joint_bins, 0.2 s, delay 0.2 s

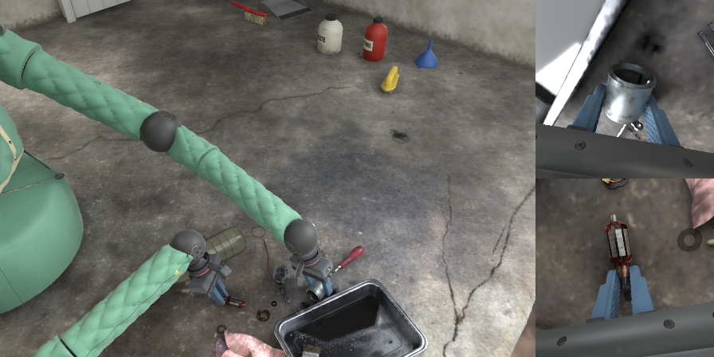R joints 25 34 -45 107 24 -89 63, 719 -196 18, 33 -9 -94, -29 -96 -1, 14. L joints 63 -7 -74 36 -131 65 -84, 993 -173 24, 28 -6 -96, -74 62 -26, 45. Torso joints 27. Camera 865 -909 1093, -1 75 -67, 100 -1 -2

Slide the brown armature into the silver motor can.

129 129 129 130 130 126 127 0 129 130 128 132 128 129 130 82 128
